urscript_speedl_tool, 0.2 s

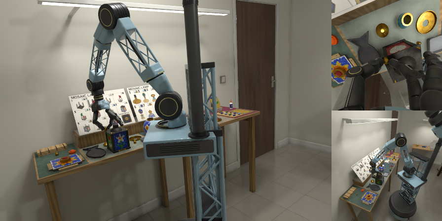R -425 347 1371, 8 100 2, 98 -8 19, 13, tips 0 -20 176, 30 103 172, 0 16 178, -30 105 172. Base. Camera 502, -2 20 98, 100 9 0

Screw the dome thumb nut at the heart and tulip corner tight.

speedl(in_tool([-0.001, -0.001, 0.002, 0.01, -0.16, 1.97]), a=5)
rq_move(255)
set_thumb([0.000, 0.000, 0.000])
set_index([0.000, 0.000, 0.000])
set_middle([0.000, 0.000, 0.000])
set_ring([0.000, 0.000, 0.000])
set_base([0.000, 0.000, 0.00])
